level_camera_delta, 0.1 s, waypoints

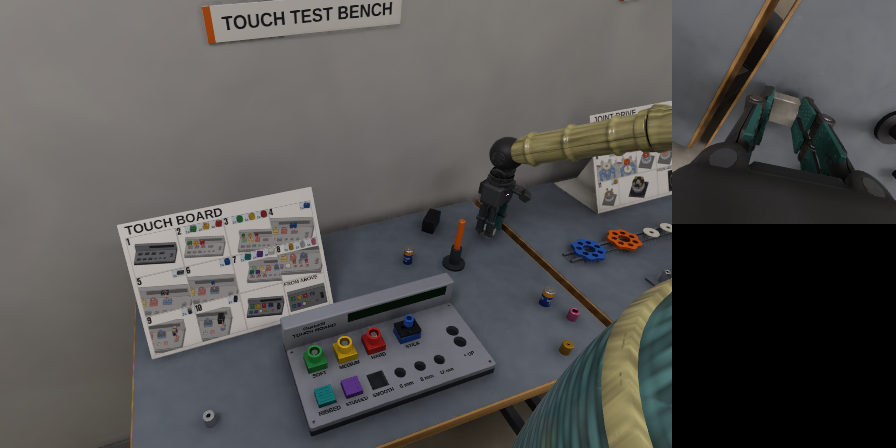R 435 764 983, 0 100 -1, -76 0 -65, 33. Base. Camera 799, -1 61 79, 100 1 0

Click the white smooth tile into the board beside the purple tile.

R500480493500500500467 B500500500
